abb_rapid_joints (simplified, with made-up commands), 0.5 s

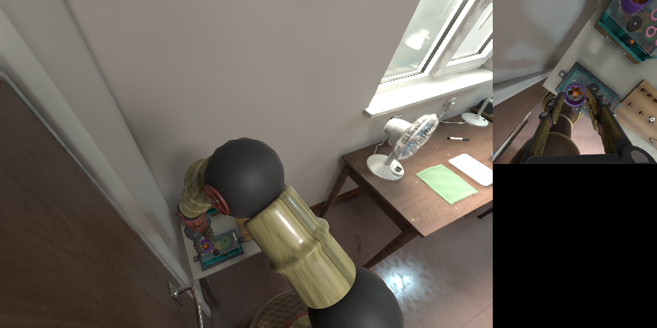R joints -36 13 37 101 0 28 162, 423 285 122, -1 0 -100, 81 -59 0, 47. Torso joints 267. Camera 54 181 977, 66 -12 -74, -17 -99 0
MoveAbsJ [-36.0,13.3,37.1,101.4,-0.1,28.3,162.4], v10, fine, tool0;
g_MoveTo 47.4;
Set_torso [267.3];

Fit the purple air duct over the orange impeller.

MoveAbsJ [-36.0,14.0,37.4,101.1,-0.1,27.7,162.4], v20, fine, tool0;
g_MoveTo 40.9;
